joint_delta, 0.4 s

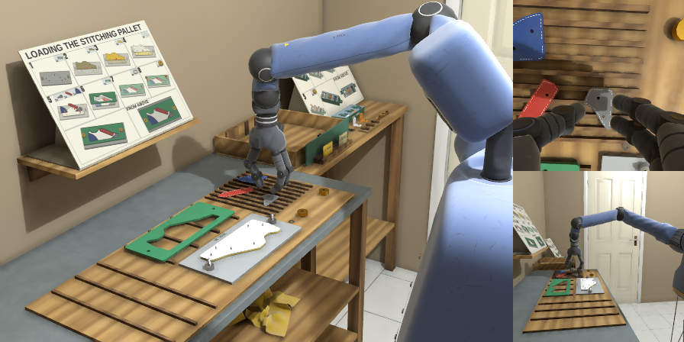R joints 130 51 -138 93 -74 23 -54, 778 -525 65, 0 0 -100, -100 3 0, 33, tips 0 -29 177, 15 27 178, -15 27 178. Torso joints 477. Base. Camera -132 906 826, 51 -77 -39, -84 -54 -3

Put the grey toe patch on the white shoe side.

R498501499501502499497501t500500500i500500500m500500500 B500500500
